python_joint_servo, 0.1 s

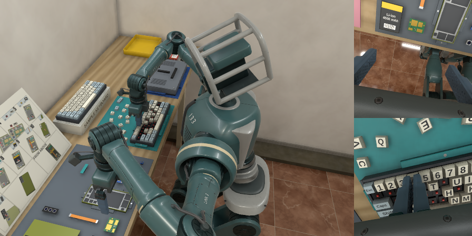R joints 110 40 -108 119 -79 79 -104, 380 -133 46, 0 0 -100, -1 -100 0, 4. L joints 10 111 18 124 -57 99 -141, 289 344 204, 0 0 -100, 0 -100 0, 110. Torso joints 261. Base. Camera 35 794 887, 14 -76 -64, -97 -22 4
right.servo_j([1.914, 0.693, -1.888, 2.075, -1.383, 1.370, -1.808])
right.gripper.move(0.004)
left.servo_j([0.169, 1.939, 0.312, 2.172, -0.988, 1.733, -2.463])
left.gripper.move(0.110)
torso.move(0.261)
base.move(0.000, 0.000, 0.000)

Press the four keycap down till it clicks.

right.servo_j([1.906, 0.631, -1.884, 1.977, -1.363, 1.371, -1.766])
right.gripper.move(0.024)
left.servo_j([0.167, 1.940, 0.312, 2.172, -0.989, 1.732, -2.464])
